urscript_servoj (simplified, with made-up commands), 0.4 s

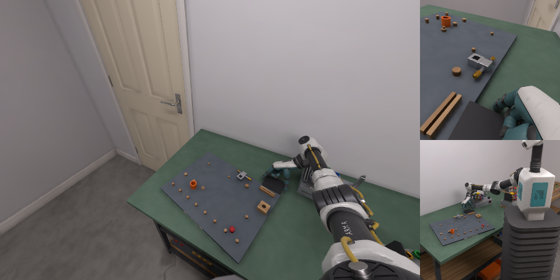R joints 33 48 43 82 -91 -56, 411 -508 874, -23 37 -90, 86 52 0, 69, tips 15 -10 123, 15 104 124, 6 43 74, -10 40 66, -22 39 59. Torso joints 409. Base. Head -22 38. Camera 75 -39 1524, 72 -29 -62, -38 -93 0
servoj([0.5731, 0.8313, 0.7418, 1.4358, -1.5825, -0.9850])
rq_move(73)
set_thumb([0.015, -0.010, 0.123])
set_index([0.015, 0.104, 0.124])
set_middle([0.006, 0.043, 0.074])
set_ring([-0.010, 0.040, 0.066])
set_little([-0.022, 0.039, 0.059])
set_torso([0.409])
set_base([0.000, 0.000, 0.0000])
set_head([-0.3855, 0.6629])

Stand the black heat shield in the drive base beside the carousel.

servoj([0.5876, 0.8285, 0.7195, 1.4258, -1.5858, -0.9980])
rq_move(102)
set_thumb([0.015, -0.003, 0.125])
set_index([0.015, 0.095, 0.125])
set_middle([0.007, 0.043, 0.074])
set_little([-0.021, 0.039, 0.059])
set_base([0.000, 0.000, 0.0001])
